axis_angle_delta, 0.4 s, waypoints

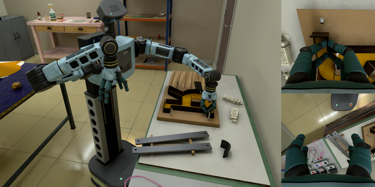R 337 -270 326, 0 0 -100, 0 100 0, 112, tips 19 -66 131, 19 66 131, -19 66 131, -19 -66 131. L 593 222 70, 0 0 -100, -90 -43 0, 0, tips 19 5 131, 19 -8 131, -19 -4 131, -19 6 130. Base. Camera 957 -815 794, -56 66 -50, 77 63 -3

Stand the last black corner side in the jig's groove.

right ring: 0.0 0.0 0.0
left position: 0.0 0.0 0.0; gripper: 0.4; thumb: 0.0 0.5 0.0; index: 0.0 -0.5 0.0; middle: 0.0 -0.4 0.0; ring: 0.0 0.5 0.0
base: 0.0 0.0 0.0
